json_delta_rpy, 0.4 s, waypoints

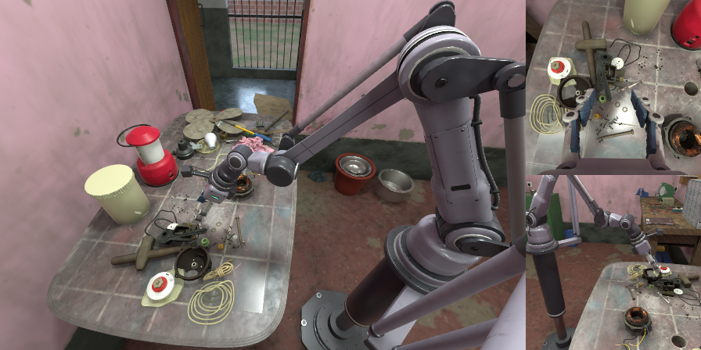R 472 344 870, 35 44 -83, 78 -62 0, 61. Camera 64 430 1388, 55 -43 -71, -62 -79 0

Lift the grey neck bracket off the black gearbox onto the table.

{"arm": {"position": {"x": 37.8, "y": 96.0, "z": -48.8}, "rotation": {"roll": -4.4, "pitch": 2.8, "yaw": -2.9}}}
